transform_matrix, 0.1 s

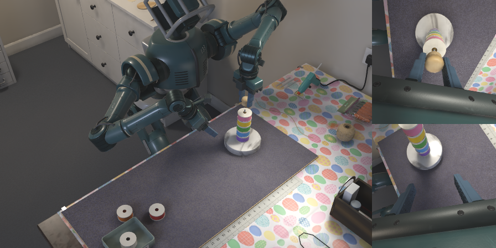R 401 -154 198, 17 57 -80, 96 -27 0, 76. L 417 19 235, 0 -2 -100, 100 -3 0, 32. Base. Camera 1290 -956 1306, -58 45 -67, 64 77 -3
right matrix: 0.218 0.962 0.166 0.401 0.772 -0.274 0.574 -0.154 0.597 0.003 -0.802 0.198; gripper: 0.076
left matrix: 0.032 0.999 -0.005 0.417 0.999 -0.032 -0.019 0.019 -0.019 -0.004 -1.000 0.235; gripper: 0.032
base: 0.000 0.000 0.000

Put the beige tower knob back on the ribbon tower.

right matrix: 0.219 0.961 0.167 0.401 0.772 -0.276 0.573 -0.154 0.596 0.003 -0.803 0.198
left matrix: 0.033 0.999 -0.003 0.417 0.999 -0.033 -0.020 0.019 -0.020 -0.002 -1.000 0.232; gripper: 0.021
